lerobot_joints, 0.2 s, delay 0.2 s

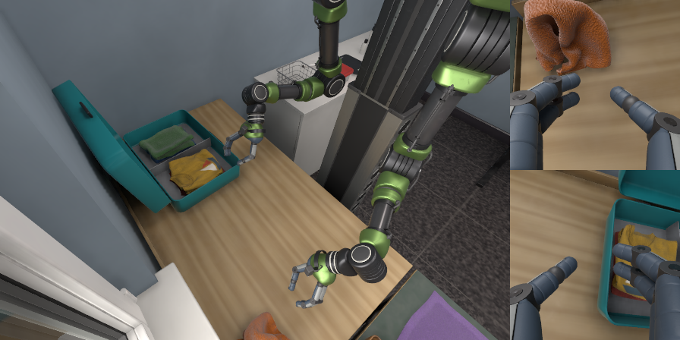R joints 9 -25 128 41 -83 48, 437 -184 224, 71 0 -71, 25 -94 24, 39, tips 0 -29 145, 12 28 146, -12 28 146. L joints 23 -4 93 47 -82 34, 543 291 116, 67 0 -74, -19 -97 -17, 33, tips 0 26 146, 12 -24 147, -12 -24 147. Torso joints 752. Base. Camera 796 369 942, -41 -49 -77, -79 61 3
{"right_j1.pos": 8.7, "right_j2.pos": -24.8, "right_j3.pos": 127.9, "right_j4.pos": 41.4, "right_j5.pos": -83.1, "right_j6.pos": 48.0, "right_grip.pos": 31, "right_thumb_x.pos": 0.0, "right_thumb_y.pos": -28.6, "right_thumb_z.pos": 145.3, "right_index_x.pos": 11.5, "right_index_y.pos": 27.8, "right_index_z.pos": 146.3, "right_middle_x.pos": -11.5, "right_middle_y.pos": 27.9, "right_middle_z.pos": 146.4, "left_j1.pos": 22.7, "left_j2.pos": -4.0, "left_j3.pos": 93.1, "left_j4.pos": 47.0, "left_j5.pos": -82.3, "left_j6.pos": 33.8, "left_grip.pos": 26, "left_thumb_x.pos": 0.0, "left_thumb_y.pos": 25.7, "left_thumb_z.pos": 145.7, "left_index_x.pos": 11.5, "left_index_y.pos": -24.4, "left_index_z.pos": 146.8, "left_middle_x.pos": -11.5, "left_middle_y.pos": -24.4, "left_middle_z.pos": 147.0, "t1.pos": 752.5, "forward.pos": 0.0, "left.pos": 0.0, "turn_left.pos": 0.0}

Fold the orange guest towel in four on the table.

{"right_j1.pos": 10.1, "right_j2.pos": -24.5, "right_j3.pos": 127.4, "right_j4.pos": 42.1, "right_j5.pos": -83.9, "right_j6.pos": 47.1, "right_grip.pos": 32, "right_thumb_x.pos": 0.0, "right_thumb_y.pos": -28.9, "right_thumb_z.pos": 145.3, "right_index_x.pos": 11.5, "right_index_y.pos": 28.1, "right_index_z.pos": 146.4, "right_middle_x.pos": -11.5, "right_middle_y.pos": 28.2, "right_middle_z.pos": 146.5, "left_j1.pos": 21.8, "left_j2.pos": -4.3, "left_j3.pos": 93.5, "left_j4.pos": 46.6, "left_j5.pos": -81.7, "left_j6.pos": 34.5, "left_grip.pos": 26, "left_thumb_x.pos": 0.0, "left_thumb_y.pos": 25.8, "left_thumb_z.pos": 145.6, "left_index_x.pos": 11.5, "left_index_y.pos": -23.6, "left_index_z.pos": 146.7, "left_middle_x.pos": -11.5, "left_middle_y.pos": -24.1, "left_middle_z.pos": 146.9, "t1.pos": 752.5, "forward.pos": -9.0, "left.pos": 59.3, "turn_left.pos": -0.1}
